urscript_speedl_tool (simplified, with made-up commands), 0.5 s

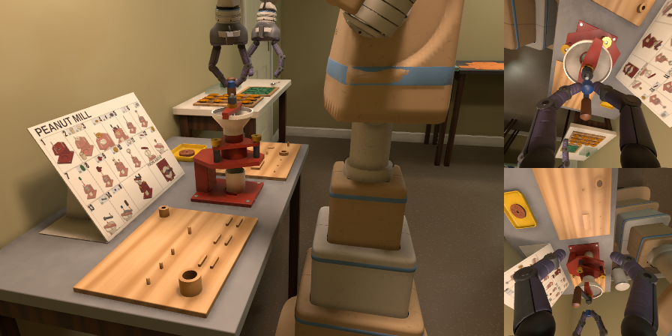R 33 166 1226, -7 98 -16, 91 0 -41, 69, tips 0 -43 145, 0 43 145. L -58 156 999, -1 99 15, -99 1 -14, 14, tips 0 15 146, 0 -16 146. Base. Camera 478, -1 37 93, 100 2 0

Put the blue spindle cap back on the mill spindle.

right: speedl(in_tool([-0.003, 0.002, 0.000, 0.00, 0.00, 0.00]), a=5)
right: rq_move(115)
right: set_thumb([0.000, 0.000, 0.000])
right: set_index([0.000, 0.000, 0.000])
left: speedl(in_tool([0.005, 0.001, 0.000, 0.00, 0.00, 0.00]), a=5)
left: rq_move(255)
left: set_thumb([0.000, 0.000, 0.000])
left: set_index([0.000, 0.000, 0.000])
set_base([0.000, 0.000, 0.000])
